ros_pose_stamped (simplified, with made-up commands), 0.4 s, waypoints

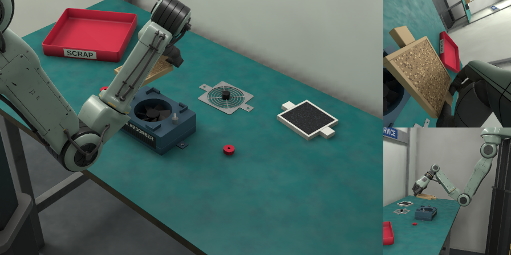R 557 -210 168, 41 -29 -87, 58 81 0, 9, tips 23 37 128, 24 74 130, 8 54 75, -14 52 67. Base. Camera -693 -530 992, 76 16 -63, 21 -98 1
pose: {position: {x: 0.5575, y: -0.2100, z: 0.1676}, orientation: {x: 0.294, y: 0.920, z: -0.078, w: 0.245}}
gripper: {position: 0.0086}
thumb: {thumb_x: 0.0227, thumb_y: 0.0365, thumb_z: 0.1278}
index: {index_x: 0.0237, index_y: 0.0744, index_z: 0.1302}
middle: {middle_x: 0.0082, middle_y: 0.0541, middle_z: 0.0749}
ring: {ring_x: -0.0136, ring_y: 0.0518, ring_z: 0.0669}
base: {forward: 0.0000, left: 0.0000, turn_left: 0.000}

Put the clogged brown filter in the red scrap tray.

pose: {position: {x: 0.6183, y: -0.1595, z: 0.1850}, orientation: {x: 0.408, y: 0.876, z: -0.106, w: 0.235}}
gripper: {position: 0.0000}
thumb: {thumb_x: 0.0227, thumb_y: 0.0455, thumb_z: 0.1238}
index: {index_x: 0.0257, index_y: 0.0634, index_z: 0.1242}
middle: {middle_x: 0.0082, middle_y: 0.0542, middle_z: 0.0755}
ring: {ring_x: -0.0136, ring_y: 0.0510, ring_z: 0.0674}
base: {forward: 0.0002, left: 0.0000, turn_left: 0.000}
